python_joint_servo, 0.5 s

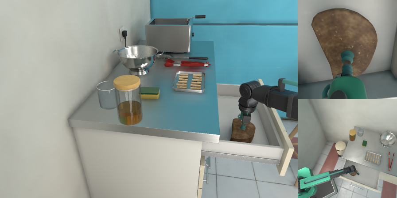R joints 6 80 71 64 0 -81 -140, 652 -68 808, -1 0 -100, -72 -69 1, 0. Torso joints 604. Camera 178 695 1440, 75 -44 -50, -53 -85 -4
arm.servo_j([0.112, 1.403, 0.071, 0.064, -0.002, -1.409, -2.444])
arm.gripper.move(0.000)
torso.move(0.604)

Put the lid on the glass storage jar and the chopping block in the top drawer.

arm.servo_j([0.112, 1.384, 0.072, 0.065, -0.002, -1.387, -2.443])
